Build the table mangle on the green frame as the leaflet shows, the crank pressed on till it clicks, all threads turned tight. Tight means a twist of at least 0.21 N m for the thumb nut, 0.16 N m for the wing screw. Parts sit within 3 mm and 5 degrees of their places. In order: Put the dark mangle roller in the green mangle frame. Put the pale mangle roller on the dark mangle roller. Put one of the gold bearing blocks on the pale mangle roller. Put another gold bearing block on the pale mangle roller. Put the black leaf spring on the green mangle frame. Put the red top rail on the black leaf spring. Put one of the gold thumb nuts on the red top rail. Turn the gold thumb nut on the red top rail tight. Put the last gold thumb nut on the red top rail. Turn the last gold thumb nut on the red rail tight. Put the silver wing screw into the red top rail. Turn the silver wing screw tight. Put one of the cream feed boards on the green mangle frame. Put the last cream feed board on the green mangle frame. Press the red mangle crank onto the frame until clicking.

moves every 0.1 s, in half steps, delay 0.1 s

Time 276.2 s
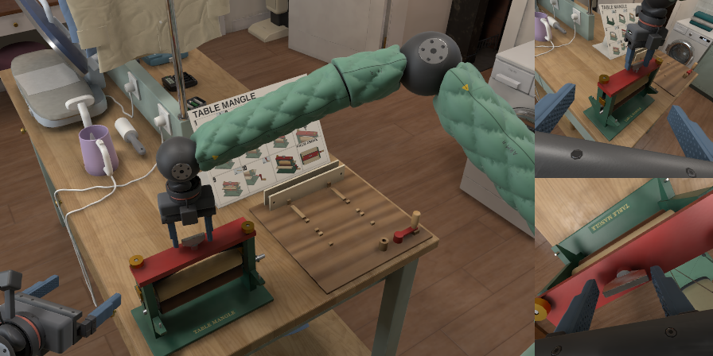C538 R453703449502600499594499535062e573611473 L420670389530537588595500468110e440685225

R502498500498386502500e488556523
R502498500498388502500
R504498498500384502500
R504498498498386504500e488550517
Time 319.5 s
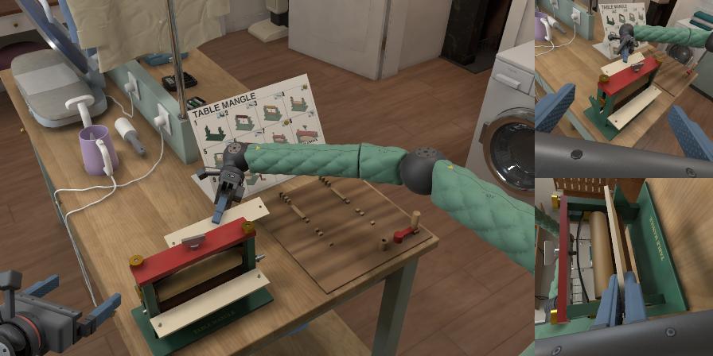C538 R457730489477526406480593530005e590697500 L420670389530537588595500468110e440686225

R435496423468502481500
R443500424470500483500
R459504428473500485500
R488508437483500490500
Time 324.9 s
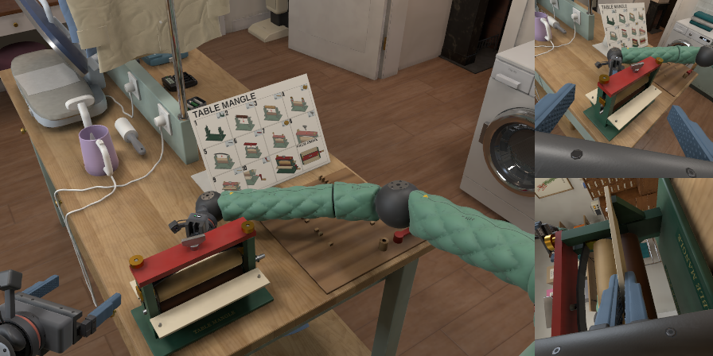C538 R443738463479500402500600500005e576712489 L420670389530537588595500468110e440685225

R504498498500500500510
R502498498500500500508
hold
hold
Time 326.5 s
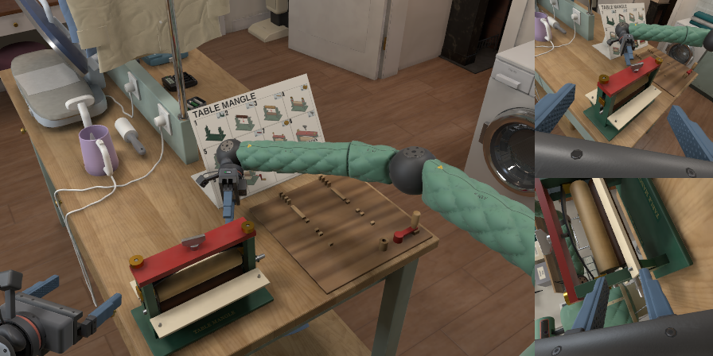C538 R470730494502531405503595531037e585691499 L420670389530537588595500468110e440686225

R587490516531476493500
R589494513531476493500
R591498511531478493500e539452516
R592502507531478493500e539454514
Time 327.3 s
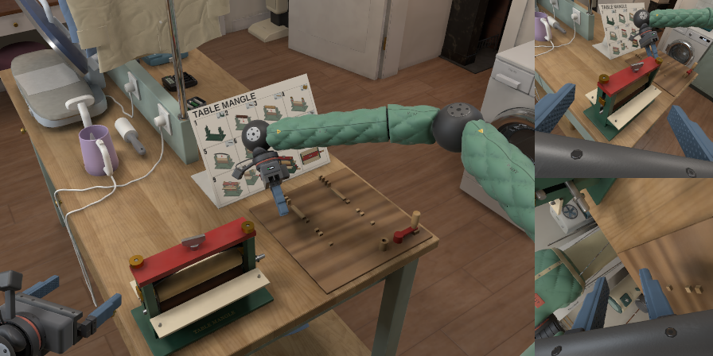C538 R506730500533566433495572569037e610668509 L420670389530537588595500468110e440686225

R596508501531476493500
R592506503529478493500e540464504
R594506505531478493500e544462502
R592504505531478493500e544464500
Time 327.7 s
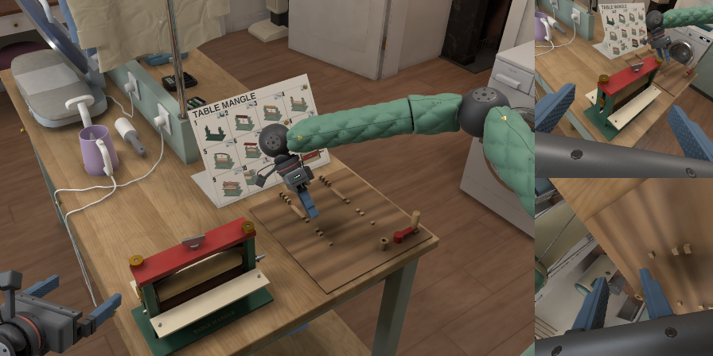C538 R525732501546577456486556582037e623659511 L420670389530537588595500468110e440686225

R590504503529478493500e540472500
R590504503529478493500e544470498
R592504505531478493500
R592504505531478493500
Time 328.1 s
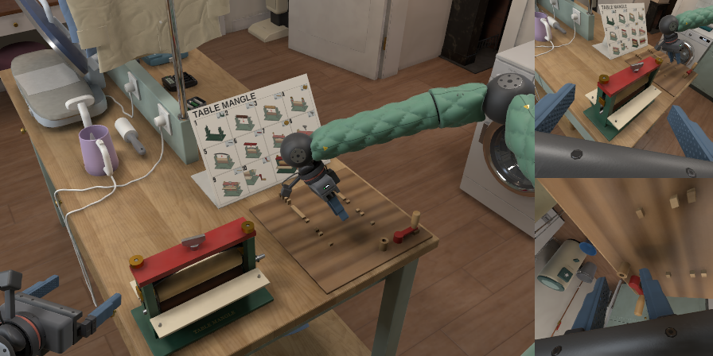C538 R544734502555581481474538589037e636651511 L420670389530537588595500468110e440686225

R592502505531478493500
R588502505529478493500
R588502505531478493500e543478494
R592504505531478493500e543480492
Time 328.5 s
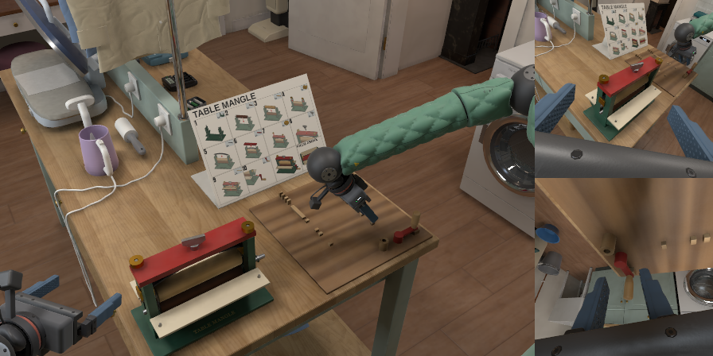C538 R562735504559580509461519590037e648646511 L420670389530537588595500468110e440686225

R588506505529478493500
R574522503525482492500
R554532501518486496500
R528526501
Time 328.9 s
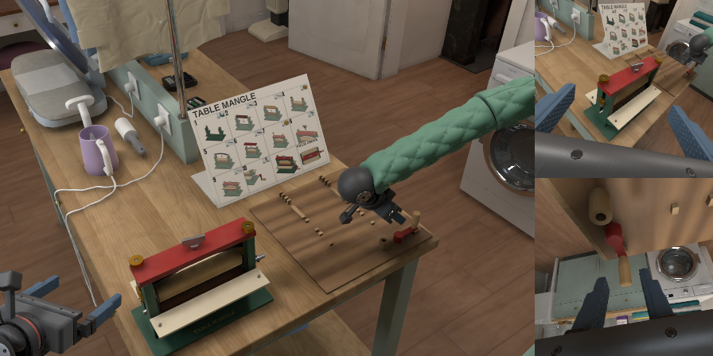C538 R580737505560573534448503585037e659643509 L420670389530537588595500468110e440685225

R510508501504498498500
R502498500
R502498498500500500500
R504504498
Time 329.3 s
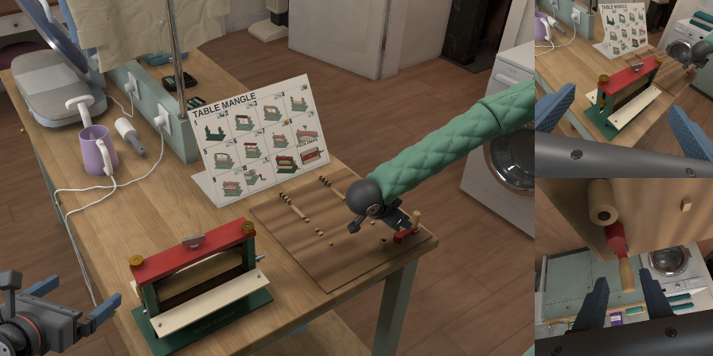C538 R583741505559570539445500584037e660644509 L420670390530537588595500468110e440685225

R504530498
R504560500
R504568500e467536511
R502558500e469530509
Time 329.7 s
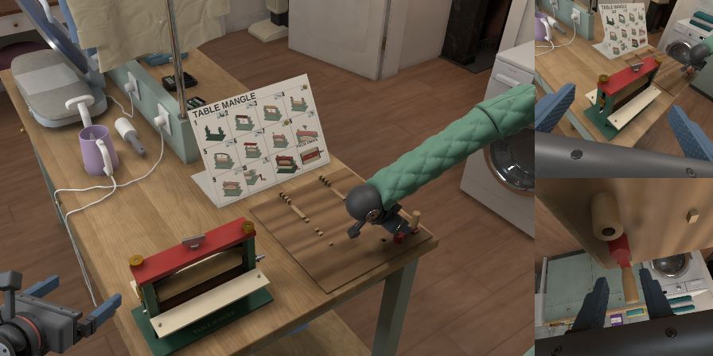C538 R583747505559571539445500584037e659648510 L420670389530537588595500468110e440685225

R500534498e475520506
R502516498
hold
hold
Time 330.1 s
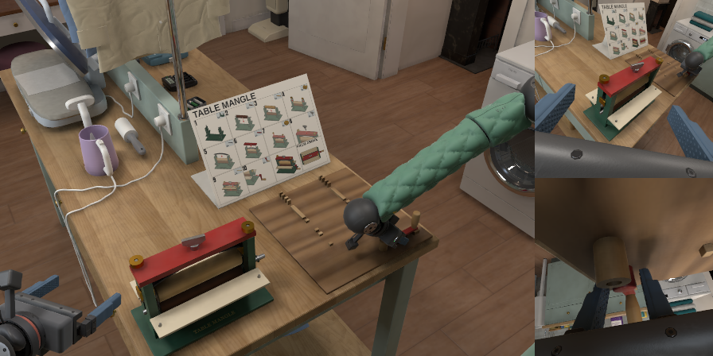C538 R583756505559571539445500584037e656652511 L420670390530537588595500468110e440686225

R504498498500500500463
hold
hold
R502498500
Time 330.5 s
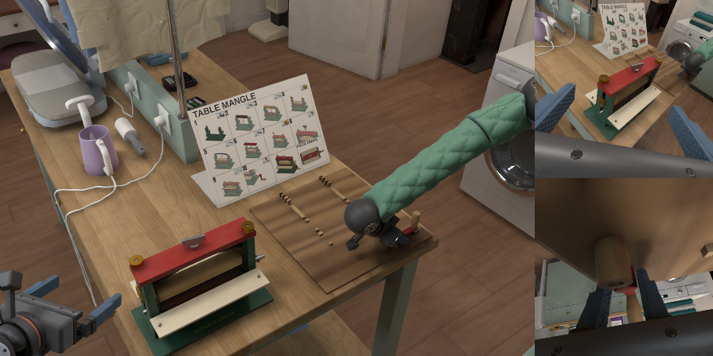C538 R583756505559570539445500584025e656652511 L420670389530537588595500468110e440686225

R502496500
R502488500
R502474500
R504444498
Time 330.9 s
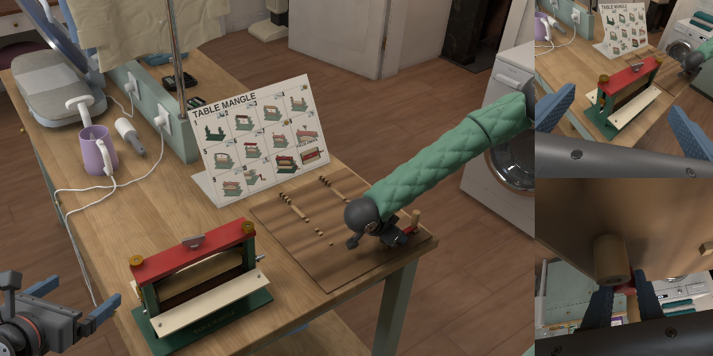C538 R583754505559571539445500584025e656651511 L420670389530537588595500468110e440686225

R504422498
R502440498
hold
hold
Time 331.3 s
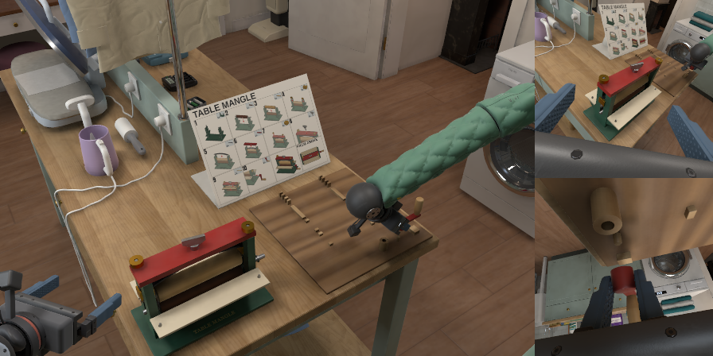C538 R583743505559571539445500584025e660646510 L420670389530537588595500468110e440686225

R502498502
hold
hold
R487472493495500508500
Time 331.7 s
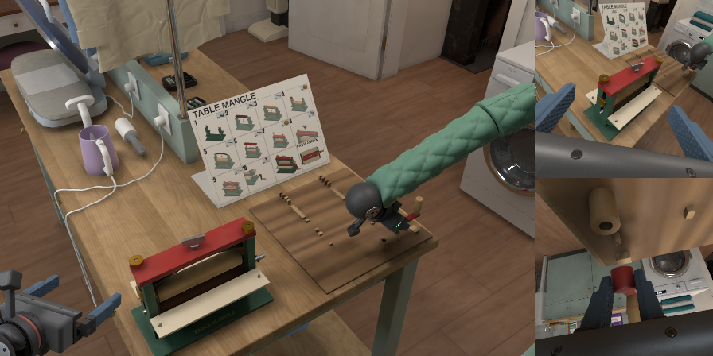C538 R583743505559571539445500584025e660646510 L420670390530537588595500468110e440686225

R467452489490500517500e506484497
R449460485485500527500e504488496
R439486482481500530500e498506502
R436502480479500530500e495520506
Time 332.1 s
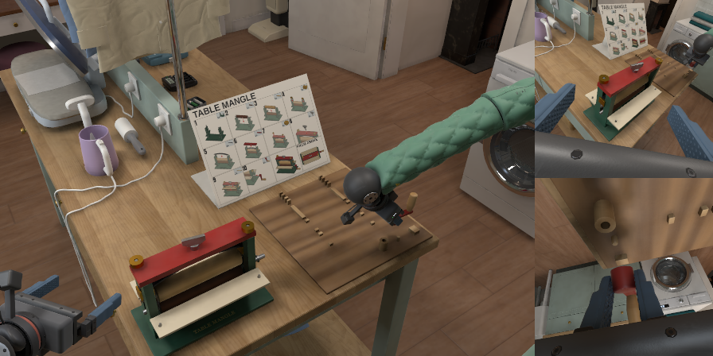C538 R575737503549581533445500584025e662643509 L420670389530537588595500468110e440685225

R432502479479500532500e495520506
R434504479481500532500
R432502479481500534500
R434502479479500534500
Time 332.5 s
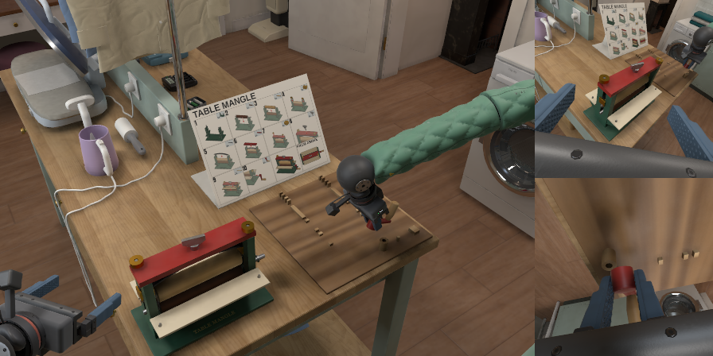C538 R560738498530594519445500584025e663647510 L420670390530537588595500468110e440686225

R434502479479500532500
R436502480481500532500e491530507
R432502479481500532500e491528507
R434500477481500532500e491534507
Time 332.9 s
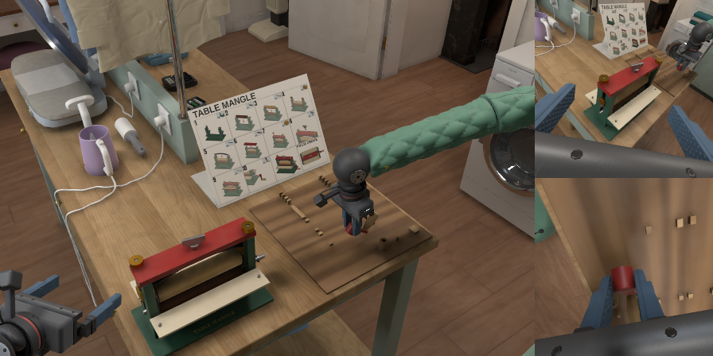C538 R546738494507600505445500584025e664653511 L420670389530537588595500468110e440685225

R432500477479500534500e491540507
R434498479481500534500e491542507
R434498479481500532500e489542507
R432498477479500534500e483548506
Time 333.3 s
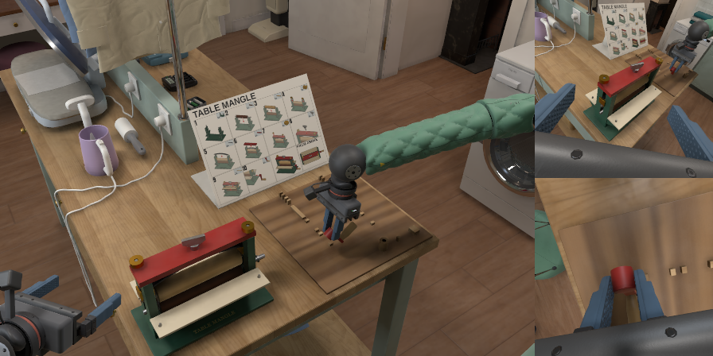C538 R531739490485598490445500584025e664659512 L420670389530537588595500468110e440685225

R432498477479500534500e483550506
R432496479481500534500e483548504
R434496477481500532500e482552504 Le493498511
R432496477479500532500e477560506
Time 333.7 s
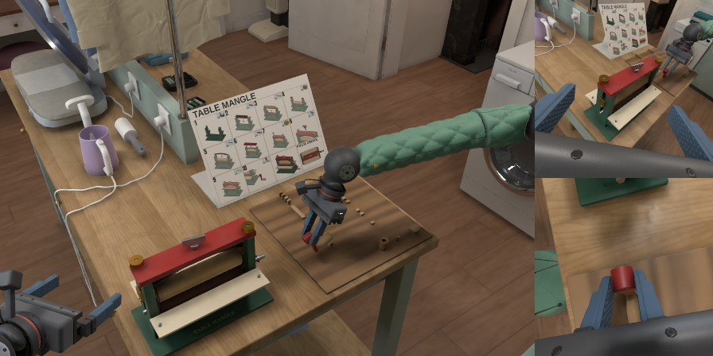C538 R517739485463590476445500584025e662668513 L420671389530537588595500468110e440685225

R430492477479500534500e473554505
R432504475481500530500 Le496492504
R432506473483502527500e462564502
R440506472490500517500e456550502
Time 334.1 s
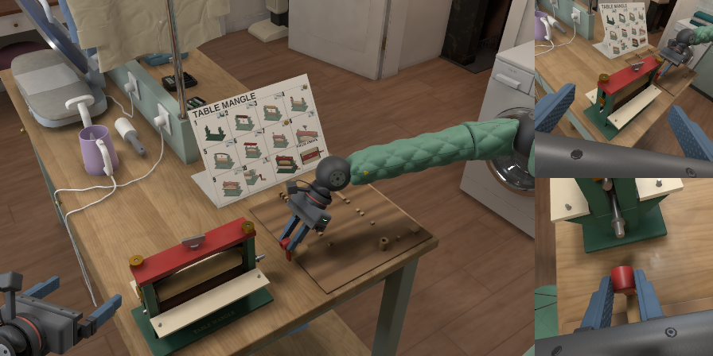C538 R502738480445575464445500584025e658678514 L420670389530537588595500468110e440687225

R458522474495500508500e456538502
R477512484e464512502
hold
hold
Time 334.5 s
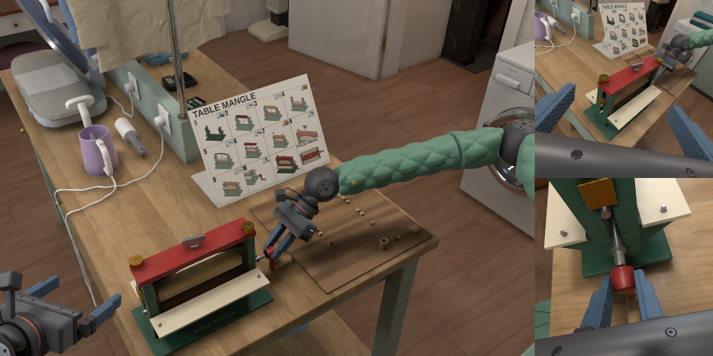C538 R494741476441571461446500584025e651684514 L420671389530537588595500468110e440686225

hold
R500498496500502500500
R493498493498502500500
R489498489
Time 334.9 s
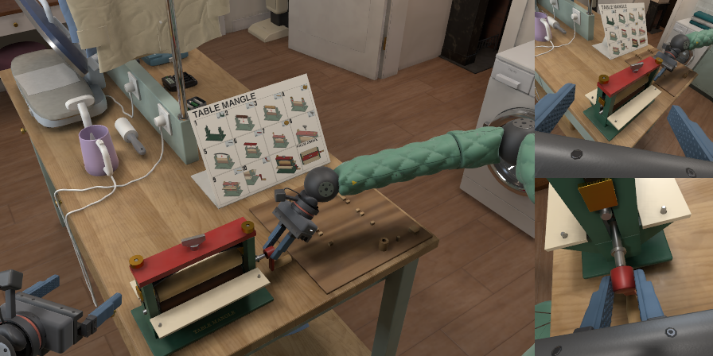C538 R494741476441571462446501584025e651684514 L420670389530537588595500468110e440686225

R489498491
R493496493
hold
hold
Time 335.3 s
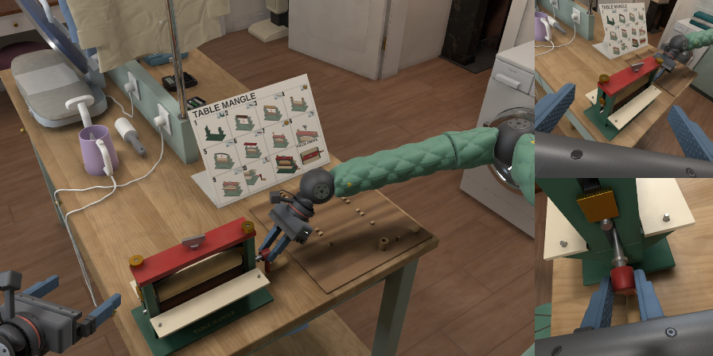C538 R491741474441571461446501584025e648684514 L420670389530537588595500468110e440686225

hold
R498496496
R491496491
R487496489
R487496489
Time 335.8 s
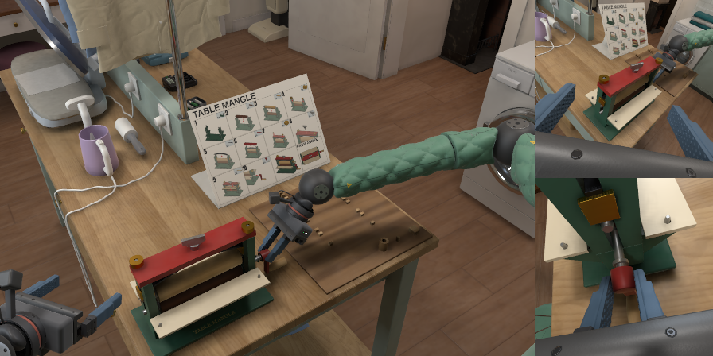C538 R490741473441571461446501584025e647684514 L420670389530537588595500468110e440686225

R487496491
R483496488
R485496488500502502500
R485496487
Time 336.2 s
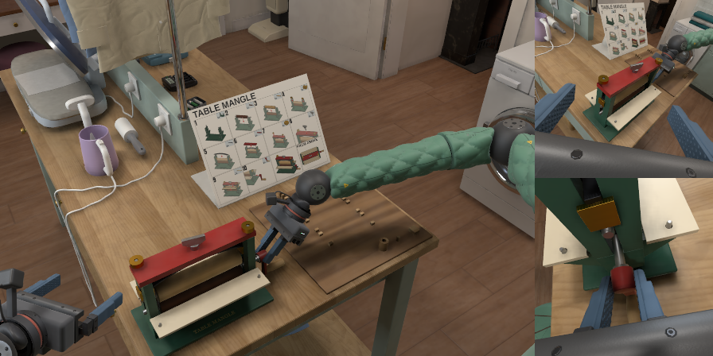C538 R489741473442571461446502584025e645684514 L421670390530537588595500468110e440686226

hold
hold
R491496491
R497496494
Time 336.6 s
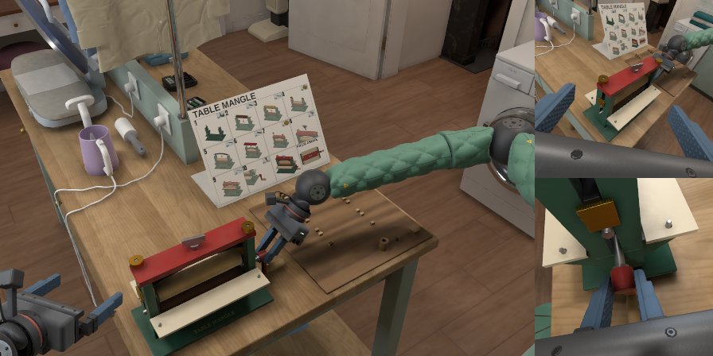C538 R489741473442572462446502584025e644683514 L421670390530537588595500468110e440687225

R502496496
R506496499
hold
R504496498
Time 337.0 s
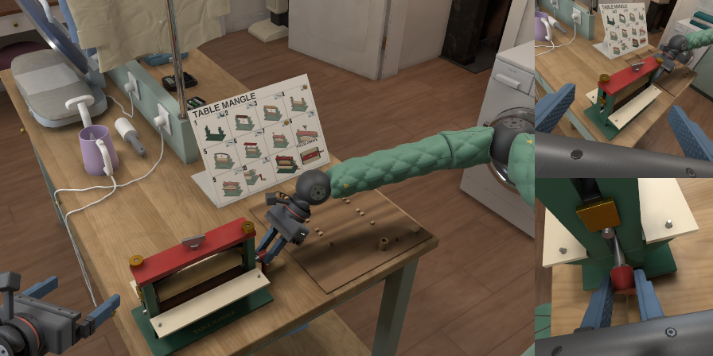C538 R489741473442572462446501584025e645683514 L420671389530537588595500468110e440687225

hold
hold
R504496500498500502515
hold
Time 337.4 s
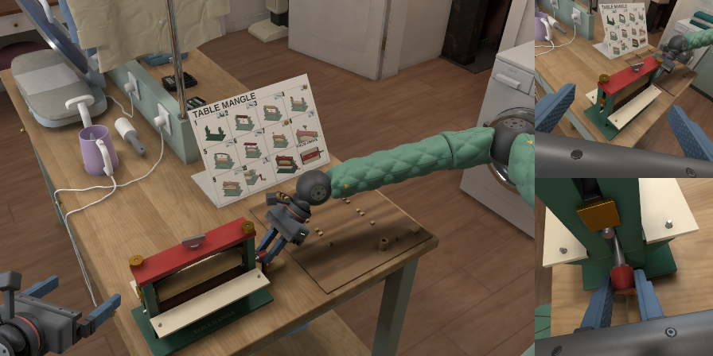C538 R489741473441571462446501584025e646684514 L420670389530537588595500468110e440686225

R506496501
hold
R506494501
R519476510
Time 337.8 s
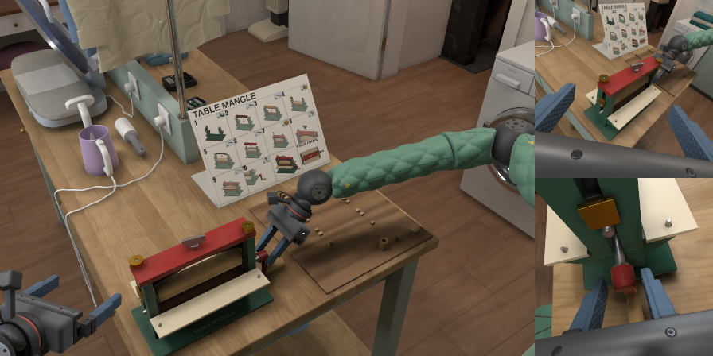C538 R490741473441571461446502584040e646684514 L420670389530537588595500468110e440686225

R536456520500500500540
R552440521e544476498
R559432514e546470498
R562422506 Le493488507
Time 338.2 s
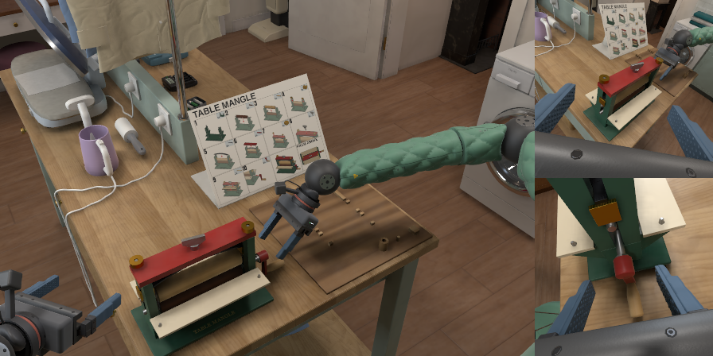C538 R496734476441571461446502584080e654681514 L420670390530537588595500468110e440686225

R564422498
R565410494
R565426494
R543448496
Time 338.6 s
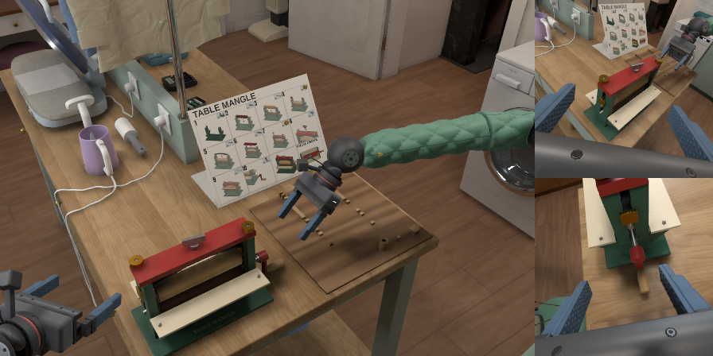C538 R508718477441571461447501585080e667673512 L420670389530537588595500468110e440685225

R518478498500500500500
R502498498
hold
R502498500
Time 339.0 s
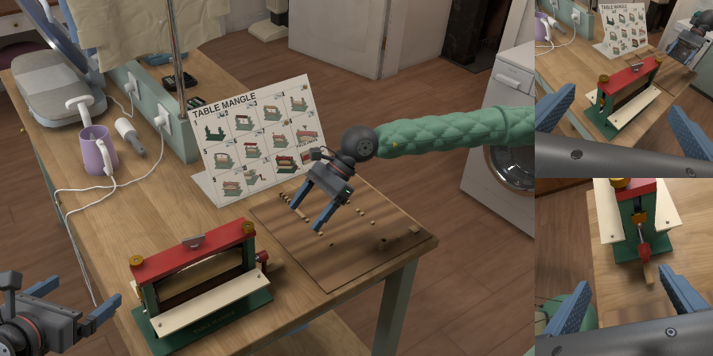C538 R514712476441571462447501585080e672671511 L420670389530537588595500468110e440685225

hold
hold
hold
hold
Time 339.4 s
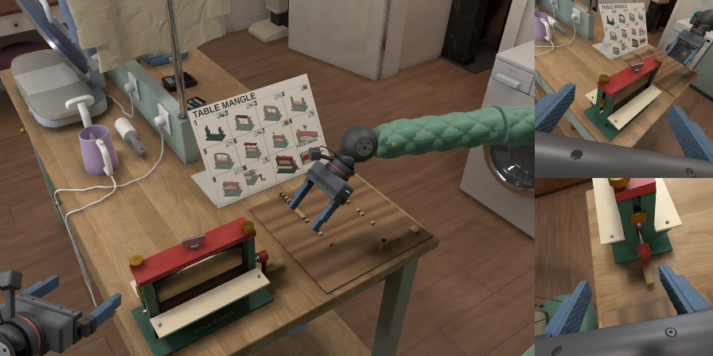C538 R514712477441571461447501585080e672671511 L420670389530537588595500468110e440685225

hold
hold
hold
hold
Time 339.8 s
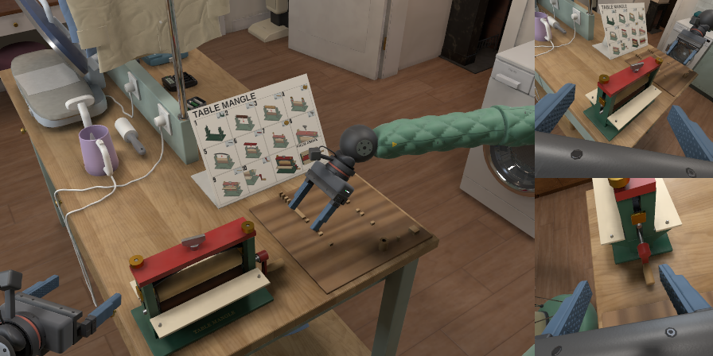C538 R513712477441571461447502585080e672671511 L420670389530537588595500468110e440685225

hold
hold
hold
hold
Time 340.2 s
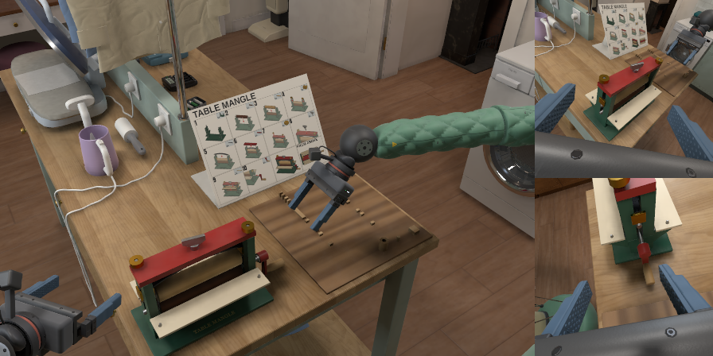C538 R514712477441571461447501585080e672671511 L420670389530537588595500468110e440685225

done
